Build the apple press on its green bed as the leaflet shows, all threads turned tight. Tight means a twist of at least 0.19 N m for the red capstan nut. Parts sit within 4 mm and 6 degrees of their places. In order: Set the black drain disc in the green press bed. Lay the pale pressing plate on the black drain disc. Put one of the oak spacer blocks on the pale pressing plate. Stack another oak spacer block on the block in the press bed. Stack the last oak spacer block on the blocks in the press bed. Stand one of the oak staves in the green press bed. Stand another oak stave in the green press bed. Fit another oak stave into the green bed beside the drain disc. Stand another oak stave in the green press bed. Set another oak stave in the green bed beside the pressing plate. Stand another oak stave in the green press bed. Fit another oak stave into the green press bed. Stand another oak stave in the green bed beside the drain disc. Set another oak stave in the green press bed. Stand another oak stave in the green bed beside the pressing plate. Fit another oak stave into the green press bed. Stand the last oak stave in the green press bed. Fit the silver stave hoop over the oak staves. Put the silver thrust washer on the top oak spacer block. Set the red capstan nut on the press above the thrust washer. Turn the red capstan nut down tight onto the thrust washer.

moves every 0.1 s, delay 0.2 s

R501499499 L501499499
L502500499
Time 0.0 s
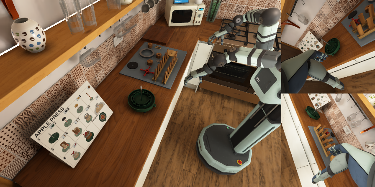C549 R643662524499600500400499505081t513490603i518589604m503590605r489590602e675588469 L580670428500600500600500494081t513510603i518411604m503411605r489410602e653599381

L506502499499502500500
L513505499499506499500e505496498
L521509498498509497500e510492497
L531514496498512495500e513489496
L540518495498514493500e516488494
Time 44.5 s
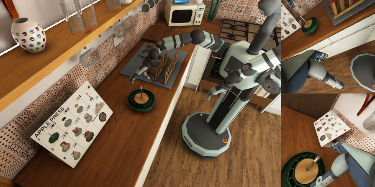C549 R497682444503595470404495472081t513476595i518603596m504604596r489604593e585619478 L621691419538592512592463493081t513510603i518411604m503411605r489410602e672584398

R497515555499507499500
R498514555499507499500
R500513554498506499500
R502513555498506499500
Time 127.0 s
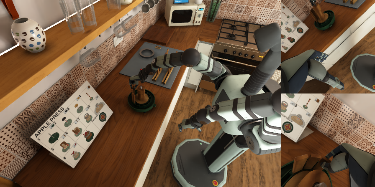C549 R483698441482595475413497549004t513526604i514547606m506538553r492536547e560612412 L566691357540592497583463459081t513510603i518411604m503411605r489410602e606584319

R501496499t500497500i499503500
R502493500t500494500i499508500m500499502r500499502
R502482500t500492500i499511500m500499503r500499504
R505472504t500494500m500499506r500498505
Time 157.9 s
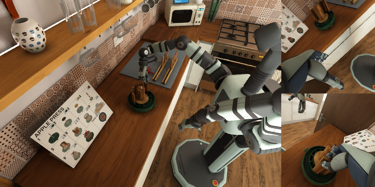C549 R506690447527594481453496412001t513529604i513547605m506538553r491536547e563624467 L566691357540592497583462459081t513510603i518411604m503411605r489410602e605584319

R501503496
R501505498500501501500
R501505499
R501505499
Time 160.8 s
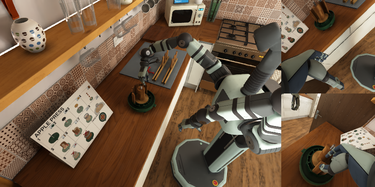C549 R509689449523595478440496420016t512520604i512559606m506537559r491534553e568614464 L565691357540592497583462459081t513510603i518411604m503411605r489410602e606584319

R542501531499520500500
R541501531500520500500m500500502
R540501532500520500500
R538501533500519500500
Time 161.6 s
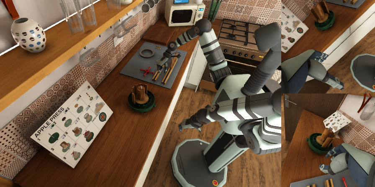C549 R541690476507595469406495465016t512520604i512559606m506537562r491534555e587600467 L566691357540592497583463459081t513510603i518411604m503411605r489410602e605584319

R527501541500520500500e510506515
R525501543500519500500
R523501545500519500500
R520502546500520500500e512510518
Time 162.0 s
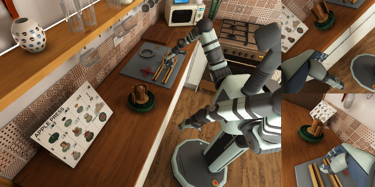C549 R552691493498594467400495493016t512520604i512559606m506537562r491534555e592602473 L565691357540592497583463459081t513510603i518411604m503411605r489410602e605584319

R519502546500520500500e507513517
R518502546500519499500e509513516
R517501544500519500500e512512516
R516502540500518500500e506514514
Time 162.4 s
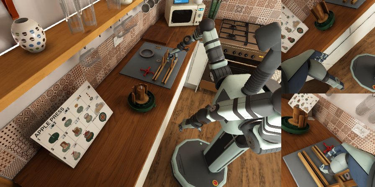C549 R560692513488594468402495521016t512520604i512559606m506537562r491534555e597607480 L566691357540592497583463459081t513510603i518411604m503411605r489410602e605584319

R512507528500512500500e500514512
R507511515500506500500
R503508505
R501503500501501500500 L501500499
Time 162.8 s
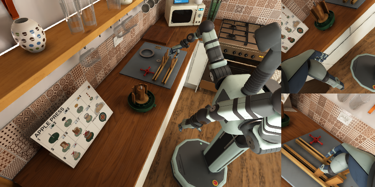C549 R565694528482594470409496541016t512520604i512559606m506537562r491534555e599612485 L566691357540592497583463459081t513510603i518411604m503411605r489410602e605584319

hold
hold
hold
hold
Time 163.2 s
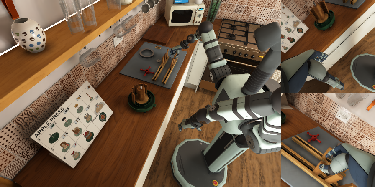C549 R565696528482594471410496543016t512520604i512559606m506537562r491534555e599613486 L566691357540592497583462459081t513510603i518411604m503411605r489410602e605584319

hold
hold
hold
R500499499
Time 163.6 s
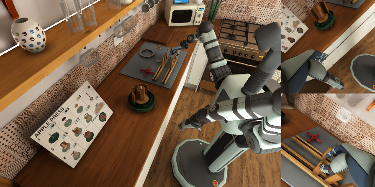C549 R565696528482594471410496543016t512520604i512559606m506537562r491534555e599613486 L566691357540592497583462459081t513510603i518411604m503411605r489410602e605584319

hold
hold
hold
R501508500t500503501i500495500
R500516502t500504501i500494500
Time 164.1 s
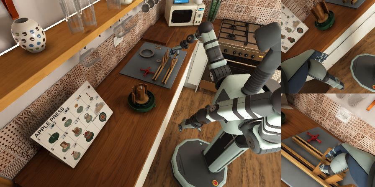C549 R565696529482594471410496543016t512520604i512559606m506537562r491534555e599613486 L566691357540592497583463459081t513510603i518411604m503411605r489410602e605584319

R499519502t500505500i500494500
R499516502t500506500i501494500e497514508
R501509501500500500500t500506500i501494500e496510505
Rt500505500i501494500
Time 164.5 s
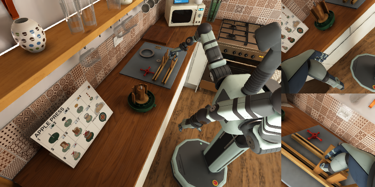C549 R564703530482594471410496543008t513524605i513553606m506537562r491534555e598617489 L566691357540592497583462459081t513510603i518411604m503411605r489410602e605584319

R501499498t500506500i501494500
Rt500506500i501494500
Rt500504498i500495498
Rt501508497i501491496m500500498r500500498
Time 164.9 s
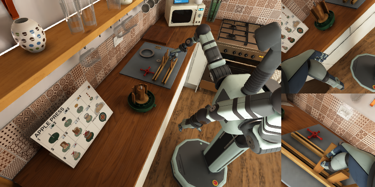C549 R564704530482594471410496543001t513529606i514548607m506537562r491534555e598618489 L566691357540592497583463459081t513510603i518411604m503411605r489410602e605584319

Rt501509496i502490496m500500497
Rt501511497r500500498
R501496499m500500497r500500498
R501484499i501490497r500500498
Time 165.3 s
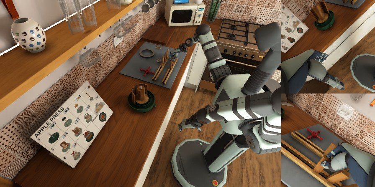C549 R564704530482594471410496543000t513529605i514547606m506537560r491534553e598618489 L566691357540592497583462459081t513510603i518411604m503411605r489410602e605584319

R500471497500499500500
R496469487500493500500i501489496m500500497r500500498
R490474475500487500500
R483484461500483500500r500500498
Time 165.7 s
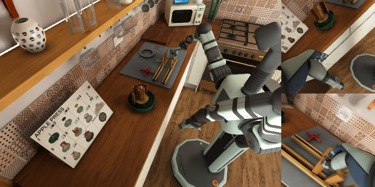C549 R563695528483594471408496539000t512530605i514547606m506537557r491534551e597613486 L566691357540592497583463459081t513510603i518411604m503411605r489410602e605584319

R478492452500482500500m500500498r500501498e485486481
R476496447499482500500e487485479
R476496446499482501500e485487478
R477496446500482501500t502510497m500501498r500501498e481489476
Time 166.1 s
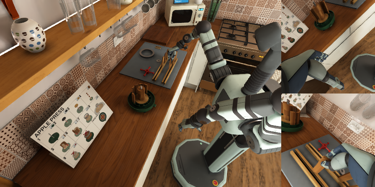C549 R555691510491594467401496515000t512529605i514547606m506537554r491535549e591607478 L565691357540592497583462459081t513510603i518411604m503411605r489410602e605584319

R477497446500483500500e485489477
R476497446500483500500e489489478
R476496446500482500500e488491477
R477496447500482500500e483495476
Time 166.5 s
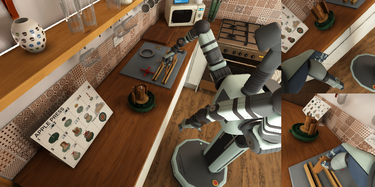C549 R544690488499594466401496490001t513529605i514547606m506538553r491536547e585602468 L566691357540592497583463459081t513510603i518411604m503411605r489410602e605584319

R476497446500482500500
R476497446499482500500
R476497446499482500500
R476496446500483500500
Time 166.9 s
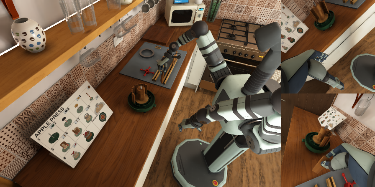C549 R534689465509594467407496465001t513529605i514547606m506538552r491536547e578600457 L566691357540592497583463459081t513510603i518411604m503411605r489410602e605584319

R477496446500483500500
R477496446500483501500
R476497446500482501500
R476497446500482500500
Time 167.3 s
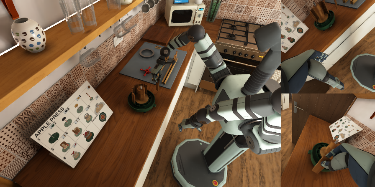C549 R524688443517594470418496442001t513529605i514547606m506538552r491536547e571601447 L566691357540592497583463459081t513510603i518411604m503411605r489410602e605584319

R476497446500482500500
R476497446500482500500e485514489
R474498449500482500500
R470500459500483501500
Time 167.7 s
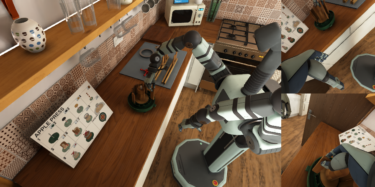C549 R513687421524594476437497423001t513529605i514547606m506538552r491536547e564606439 L566691357540592497583463459081t513510603i518411604m503411605r489410602e605584319

R465502472500485501500
R462505491500491500500
R462507507
R469506515t503511497i501491497
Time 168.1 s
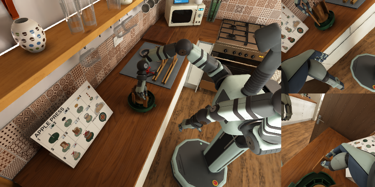C549 R499688409529594482454497411001t513529605i514547606m506538552r491536547e554621442 L566691357540592497583463459081t513510603i518411604m503411605r489410602e606584319

R479504515
R491501509
R499499502
R502498498
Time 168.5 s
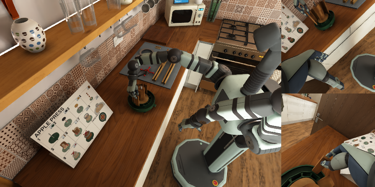C549 R489690415529594481454496412001t514530605i514547606m506538552r491536547e550638450 L566691358540592497583462459081t513510603i518411604m503411605r489410602e606584319

hold
hold
hold
hold
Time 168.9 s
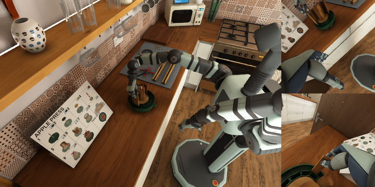C549 R489690415529594481454496412001t514530605i514548606m506538552r491536547e550638450 L566691357540592497583463459081t513510603i518411604m503411605r489410602e606584319

hold
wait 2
R503499499
Rt500510496i501490496
R503499498
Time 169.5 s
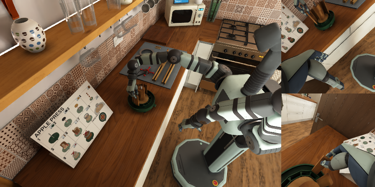C549 R489690415529594481454496412001t514530605i514548606m506538552r491536547e550638450 L566691357540592497583463459081t513510603i518411604m503411605r489410602e606584319

R503499498
hold
hold
R503499500500500501500
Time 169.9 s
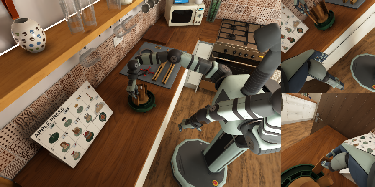C549 R489690415529594481454496412001t513529604i513547606m506538552r491536547e550637450 L566691357540592497583463459081t513510603i518411604m503411605r489410602e606584319

R503500502499499502500
R503501504499498502500
R503501505499498502500
R503501504
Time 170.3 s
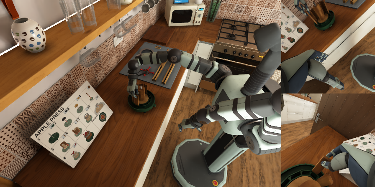C549 R489690416527594480455494411001t513529604i513547606m506538552r491536547e550637451 L566691357540592497583463459081t513510603i518411604m503411605r489410602e606584319

R503501503499499502500
R504502502
R503503501500499501500
R502504499
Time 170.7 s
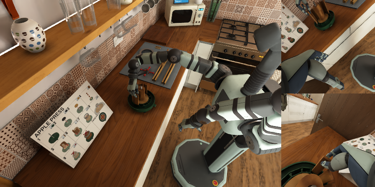C549 R490691418525595480456492410001t513529604i513547606m506538552r491536547e550638452 L566691357540592497583463459081t513510603i518411604m503411605r489410602e606584319

R502505499e499502501
R503505499e500500500
R503504499e499502501
R503504499e498505500
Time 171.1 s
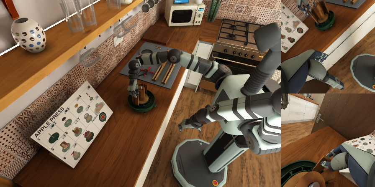C549 R490693418525595480457492410001t513530604i513547606m506538552r491536547e550638452 L566691357540592497583463459081t513510603i518411604m503411605r489410602e606584319

R502504498e498505500
R502505498e498505500
R502505499e499505500
R502505499e498505501
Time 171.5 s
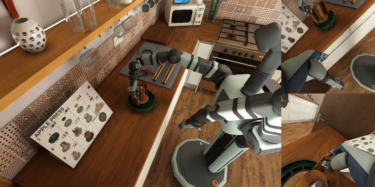C549 R490696418525595480457492410001t513530604i513547606m506538552r491536547e550639452 L566691357540592497583462459081t513510603i518411604m503411605r489410602e606584319

R503505499
R503504499
hold
hold
